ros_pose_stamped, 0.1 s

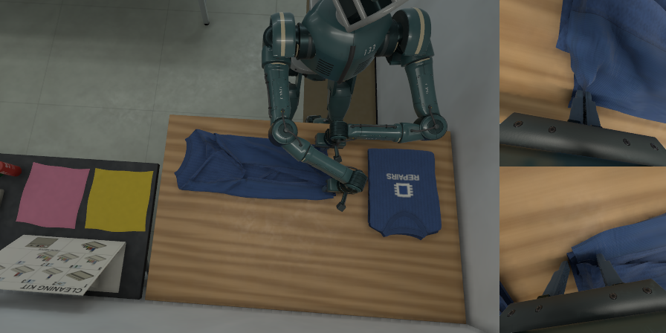R 517 -2 807, -1 -14 -99, -10 -99 14, 52. L 337 -18 804, 0 -1 -100, -9 -100 1, 2. Base. Camera 679 -329 2018, -22 0 -98, 3 100 -1
right_pose: {position: {x: 0.5172, y: -0.0019, z: 0.8071}, orientation: {x: 0.996, y: -0.051, z: 0.000, w: 0.070}}
right_gripper: {position: 0.0516}
left_pose: {position: {x: 0.3372, y: -0.0175, z: 0.8045}, orientation: {x: 0.999, y: -0.046, z: 0.001, w: 0.007}}
left_gripper: {position: 0.0023}
base: {forward: 0.0000, left: 0.0000, turn_left: 0.000}

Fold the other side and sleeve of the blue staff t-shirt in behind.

right_pose: {position: {x: 0.5172, y: -0.0019, z: 0.7991}, orientation: {x: 0.996, y: -0.050, z: 0.000, w: 0.070}}
left_pose: {position: {x: 0.3372, y: -0.0174, z: 0.8044}, orientation: {x: 0.999, y: -0.047, z: 0.000, w: 0.007}}
left_gripper: {position: 0.0000}
base: {forward: 0.0001, left: 0.0000, turn_left: 0.000}
